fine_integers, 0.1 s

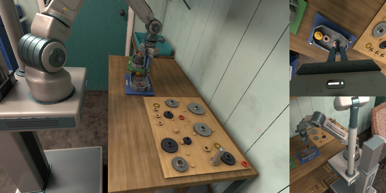R 500 252 931, 0 0 -100, 50 -86 0, 14. Base. Camera 262 -574 1341, 24 77 -59, 97 -19 15
49951,25152,93097,30324,8171,12,1406,0,0,0

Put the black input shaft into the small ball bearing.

48300,29433,91983,30019,9224,11,0,13,1,-3
